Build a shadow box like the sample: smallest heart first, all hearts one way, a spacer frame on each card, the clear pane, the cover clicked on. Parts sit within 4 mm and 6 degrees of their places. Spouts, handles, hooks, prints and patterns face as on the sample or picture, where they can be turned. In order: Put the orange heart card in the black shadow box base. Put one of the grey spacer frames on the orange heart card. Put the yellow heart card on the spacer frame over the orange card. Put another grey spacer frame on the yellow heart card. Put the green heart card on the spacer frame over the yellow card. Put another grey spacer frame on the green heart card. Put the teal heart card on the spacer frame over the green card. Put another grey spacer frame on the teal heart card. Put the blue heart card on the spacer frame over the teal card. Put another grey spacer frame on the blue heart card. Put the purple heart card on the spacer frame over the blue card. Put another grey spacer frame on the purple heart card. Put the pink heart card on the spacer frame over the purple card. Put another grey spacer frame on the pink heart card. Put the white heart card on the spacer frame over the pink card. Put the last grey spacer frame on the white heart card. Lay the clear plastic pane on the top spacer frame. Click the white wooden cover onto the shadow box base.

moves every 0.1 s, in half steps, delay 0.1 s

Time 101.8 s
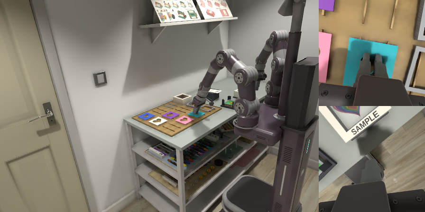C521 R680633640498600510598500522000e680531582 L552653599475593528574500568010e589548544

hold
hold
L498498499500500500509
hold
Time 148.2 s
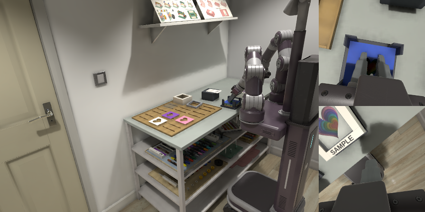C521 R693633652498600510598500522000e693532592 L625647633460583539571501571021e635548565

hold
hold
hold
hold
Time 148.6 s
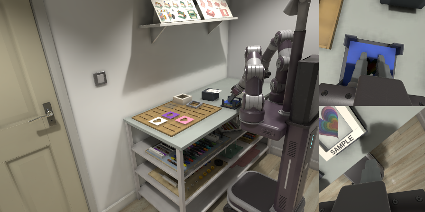C521 R693633652498600510598500522000e693532592 L625647633460583539571501571021e635548565

L498500496
hold
L498498499
hold
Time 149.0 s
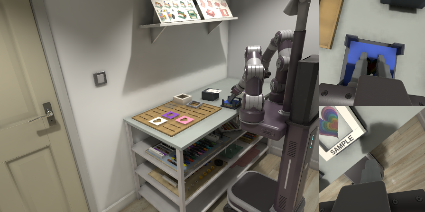C521 R693633652498600510598500522000e693532592 L625647633460583539571500571021e635548565

hold
L499484497
L499468497
L497454498
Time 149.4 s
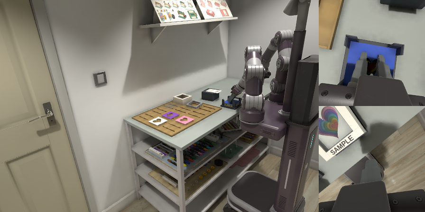C521 R693633652498600510598500522000e693532592 L625645633460583539571500571021e635547563

L490452501
L470462507498498496500
L444478514496498495500
L423492518494498494500
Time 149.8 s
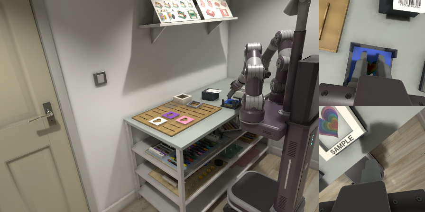C521 R693633652498600510598500522000e693532592 L622637633461584539571500571021e632543561

L413500521493498493500
L406506521493498493500
L402508524493498493500
L399510526493498493500
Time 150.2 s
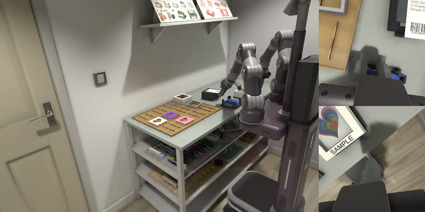C521 R693633652498600510598500522000e693532592 L605637638465587534570500572021e624544564

L395512524493498493500
L392514524492498490500
L393514523492498490500
L403512522493498493500
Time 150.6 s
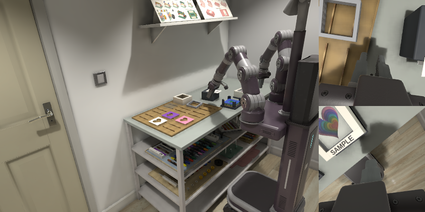C521 R693633652498600510598500522000e693532592 L584640643471592528569500573021e612548571

L417510519494498494500
L437508514
L456504510498498499500
L473502505498498499500
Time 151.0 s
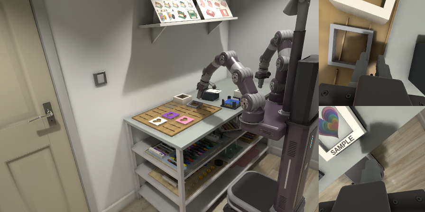C521 R693633652498600510598500522000e693532592 L566642647476594523568500573021e602555577

L483500504
L491500499500500500500
hold
hold
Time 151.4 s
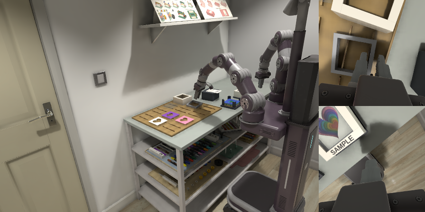C521 R693633652498600510598500522000e693532592 L562643648476595522568500574021e599558578

hold
hold
hold
hold
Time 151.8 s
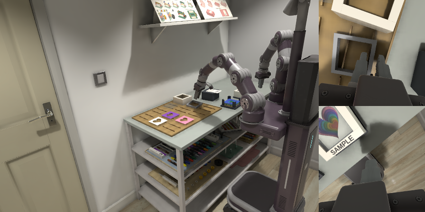C521 R693633652498600510598500522000e693532592 L562643648476595522568500574021e599558578

L501500498503500499500
L501502498507500497500
L503508499512500496500
L503512499514500497500
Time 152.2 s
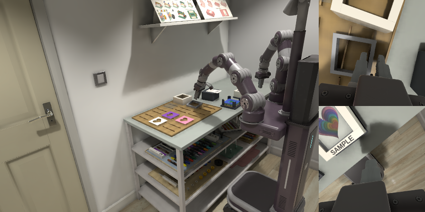C521 R693633652498600510598500522000e693532592 L562643648477594524568498574021e599557577

L503516499511500497500
L501518498
L501516498503500499500
L501512498
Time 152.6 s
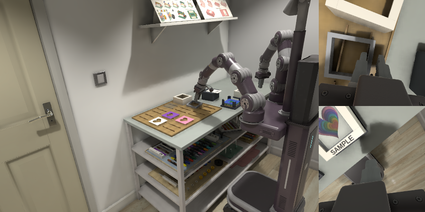C521 R693633652498600510598500522000e693532592 L563647649478593531568491573021e598557577

hold
L499500497
hold
hold
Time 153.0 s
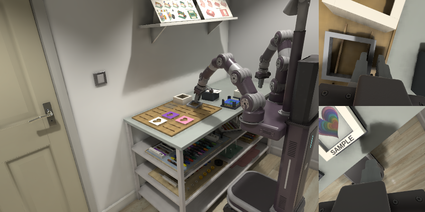C521 R693633652498600510598500522000e693532592 L563649649478593531567491573021e598558577

hold
L501498498500500500487
hold
hold
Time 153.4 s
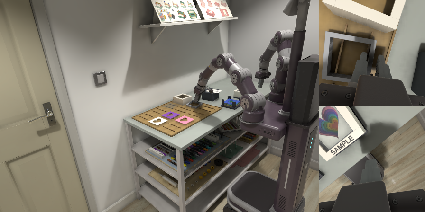C521 R693633652498600510598500522000e693532592 L563649649478593531567491573008e598558577

L499498497
hold
hold
L501496498
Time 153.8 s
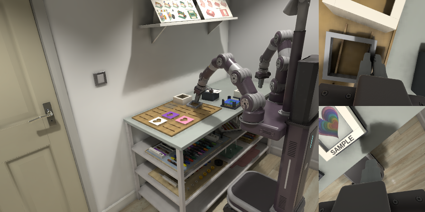C521 R693633652498600510598500522000e693532592 L563649649478593531567491573008e598558577

L501490498
L499482497
L499474497
L499474497
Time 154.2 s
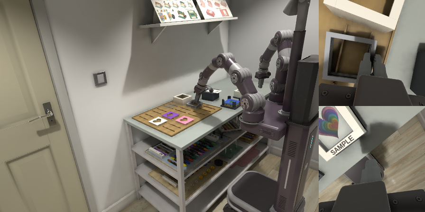C521 R693633652498600510598500522000e693532592 L563647649478593531567491573008e598557577

hold
hold
hold
L508494498
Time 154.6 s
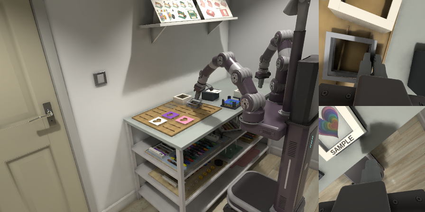C521 R693633652498600510598500522000e693532592 L563644649478593531568491573008e599556576

L522488495
L550486489499502502500
L575486486497502501500
L594486482494502501500
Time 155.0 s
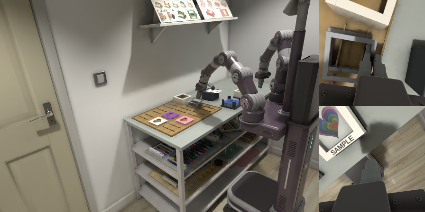C521 R693633652498600510598500522000e693532592 L568642648478593531568492573008e602554574

L604488481
L607490480496502500500
L607490480496502500500
L608488478494502501500
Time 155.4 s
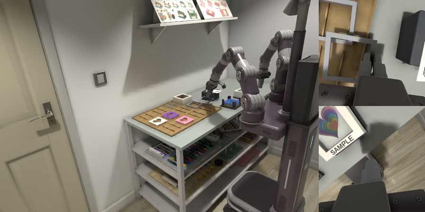C521 R693633652498600510598500522000e693532593 L591640644478593528569495572008e615548571

L608490478494502501500
L610490479496502500500
L607490480494502498500
L594492482
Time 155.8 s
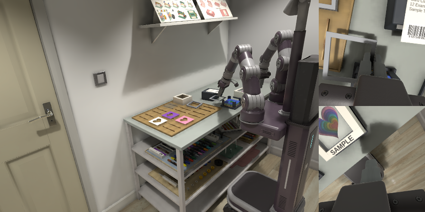C521 R693633652498600510598500522000e693532593 L611638641477594526570497572008e623546568

L578494485496502500500
L558494487
L541494491
L528496494498500499500
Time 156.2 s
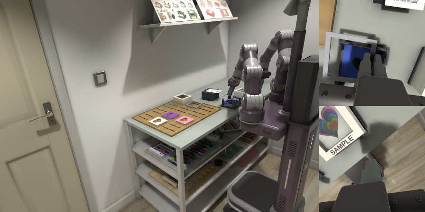C521 R693633652498600510598500522000e693532592 L627637638477594524570500571008e630545567

L517498496
L508500498
hold
L499498497
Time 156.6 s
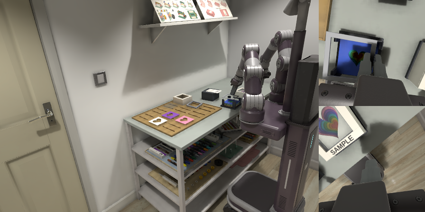C521 R693633652498600510598500522000e693532592 L632636638477595523570500571008e632546567

hold
L499498497
hold
hold
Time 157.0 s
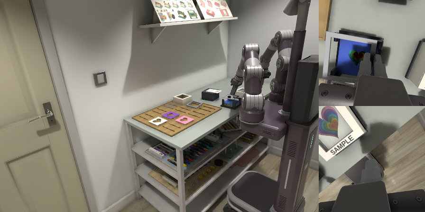C521 R693633652498600510598500522000e693532592 L632636638477595523570500571008e632545567

L508504503500502500500
L516508505
L514516504
L509522501
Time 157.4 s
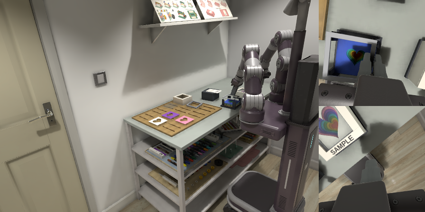C521 R693633652498600510598500522000e693532592 L633637638477595523571500571008e633546568

L503526499
L501526498
L498524499503500499500
L499524497
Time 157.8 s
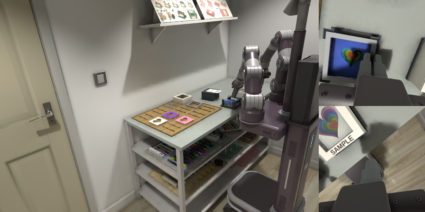C521 R693633652498600510598500522000e693532592 L634643639477595523571500571008e634549570

L499518497
L499510497
hold
hold
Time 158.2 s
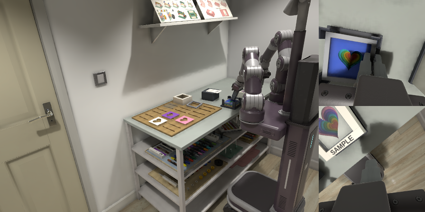C521 R693633652498600510598500522000e693532592 L634647639477594524571499571008e635550572

hold
L499500497500500500509
hold
hold
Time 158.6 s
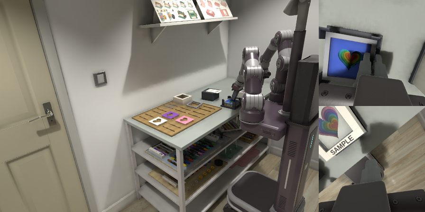C521 R693633652498600510598500522000e693532592 L634647639477594524571499571018e635550572

hold
hold
hold
hold
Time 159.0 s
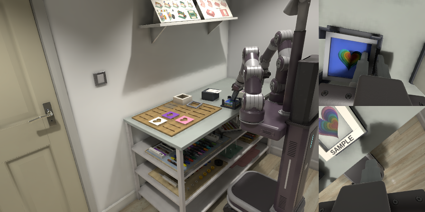C521 R693633652498600510598500522000e693532592 L634647639477594524571499571017e635550572

hold
hold
hold
hold
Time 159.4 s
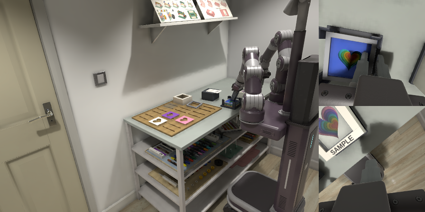C521 R693633652498600510598500522000e693532592 L634647639477594524571499571017e635550572

hold
hold
hold
hold
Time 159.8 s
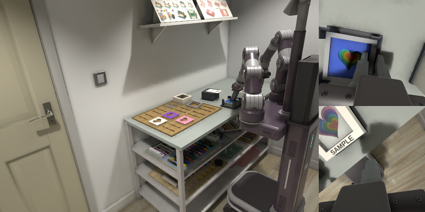C521 R693633652498600510598500522000e693532592 L634647639477594524571499571017e635550572

hold
hold
hold
hold
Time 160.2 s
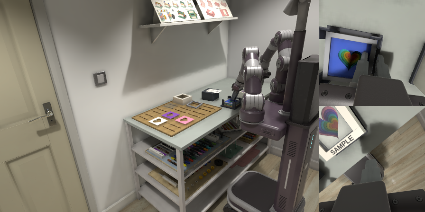C521 R693633652498600510598500522000e693532592 L634647639477594524571499571017e635550572

L500484500
L498468499
L495458497
L487460494
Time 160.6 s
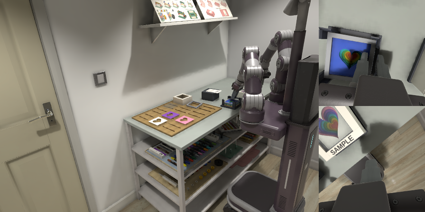C521 R693633652498600510598500522000e693532592 L634644639477594524571499571017e634549571

L463468488
L433478479
L408488473500502500500
L398496471
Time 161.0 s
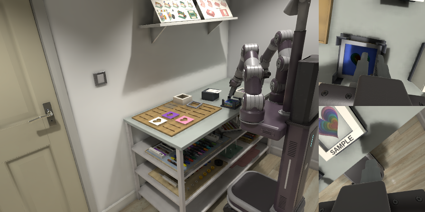C521 R693633652498600510598500522000e693532592 L625637636478594524571499570017e628544565

L393500468
L393502468501500503500
L394504469
L394506469
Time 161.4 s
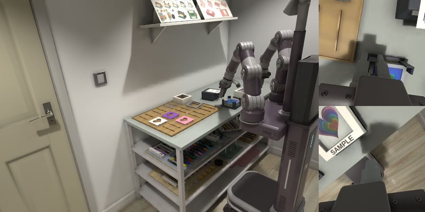C521 R693633652498600510598500522000e693532593 L605637631478594524572499570017e620541561

L396506470501502503500
L397508468
L399508469
L399508469501500503500
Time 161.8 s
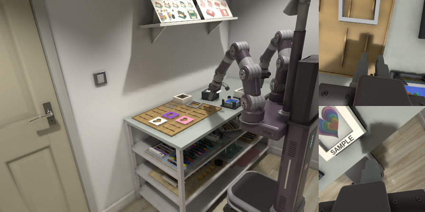C521 R693633652498600510598500522000e693532593 L584639625477594525573499569017e611541559

L396508470502500504500
L394508469502500504500
L394508469502500504500
L394508469502500504500
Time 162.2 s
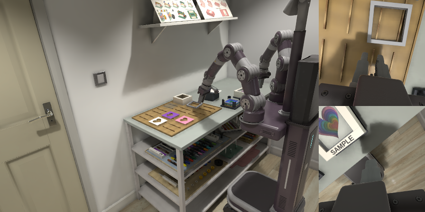C521 R693633652498600510598500522000e693532593 L563641618476594526573499568017e602542557

L392508469502500504500
L390508468502500504500
L390510468502502504500
L393510468502502504500
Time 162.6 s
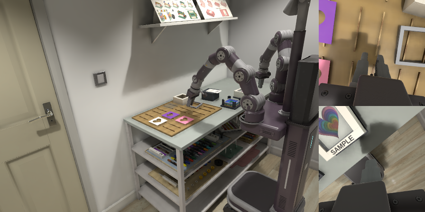C521 R693633652498600510598500522000e693532592 L541643612475593528573499568017e591545556

L393510468504500505500
L394508469
L407506472502500504500
L422506477501500506500
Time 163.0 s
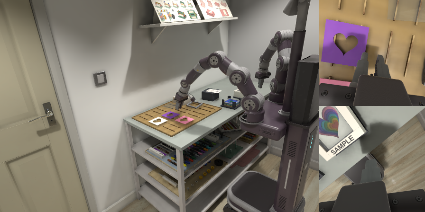C521 R693633652498600510598500522000e693532592 L516645605474592530574499567017e576553554

L442504483
L460502489502500504500
L474500493
L484500495
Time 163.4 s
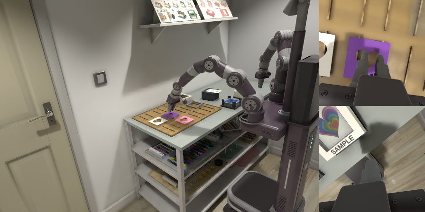C521 R693633652498600510598500522000e693532592 L505646602472591531574500567017e571557553

hold
hold
L501498498
hold
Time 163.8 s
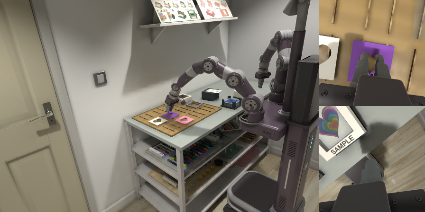C521 R693633652498600510598500522000e693532592 L504647602472591531574500567017e570558553

hold
L500506504
L499516509
L499524509
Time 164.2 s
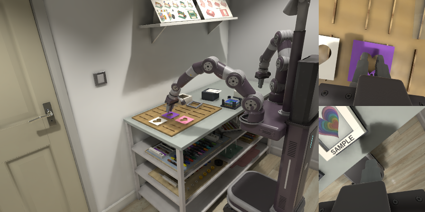C521 R693633652498600510598500522000e693532592 L504648602472591531574500567017e569559553

L501524503
L500518500
L500512500
L494506506
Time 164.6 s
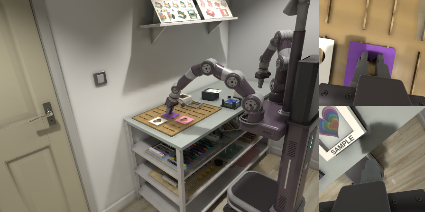C521 R693633652498600510598500522000e693532592 L503652603472591531574500567017e568561554

L489502514
L482498522
L478498524
L478498524
